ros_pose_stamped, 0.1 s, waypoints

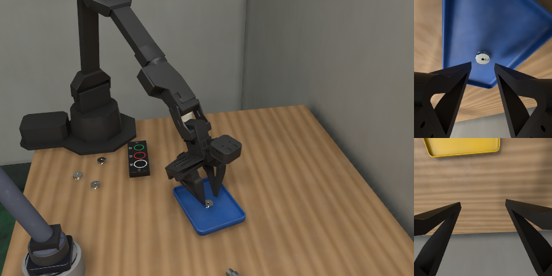R 396 -471 201, 2 -4 -100, 4 100 -4, 66. L 303 122 32, 20 -27 -94, 82 57 1, 34. Camera 174 -533 621, 15 82 -55, 98 -19 0
right_pose: {position: {x: 0.3961, y: -0.4710, z: 0.2006}, orientation: {x: 0.020, y: 1.000, z: -0.018, w: 0.012}}
right_gripper: {position: 0.0660}
left_pose: {position: {x: 0.3035, y: 0.1219, z: 0.0323}, orientation: {x: 0.456, y: 0.874, z: -0.075, w: 0.154}}
left_gripper: {position: 0.0340}

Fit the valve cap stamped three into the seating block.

right_pose: {position: {x: 0.3961, y: -0.4709, z: 0.2006}, orientation: {x: 0.020, y: 1.000, z: -0.018, w: 0.012}}
left_pose: {position: {x: 0.3032, y: 0.1219, z: 0.0329}, orientation: {x: 0.451, y: 0.876, z: -0.078, w: 0.153}}
left_gripper: {position: 0.0342}
